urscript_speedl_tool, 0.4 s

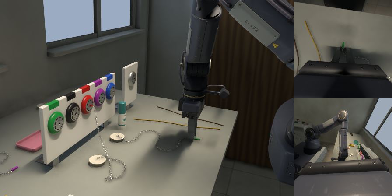R 266 -9 1003, -39 19 -90, -90 -29 33, 110. L 162 425 843, 3 100 -1, -35 0 -94, 17. Camera 444, 1 35 94, 100 -4 0

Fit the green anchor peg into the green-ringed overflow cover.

speedl(in_tool([0.000, 0.000, 0.000, 0.00, 0.00, 0.00]), a=5) # right
rq_move(0) # right
speedl(in_tool([0.001, 0.001, 0.020, 0.00, 0.00, 0.00]), a=5) # left
rq_move(215) # left
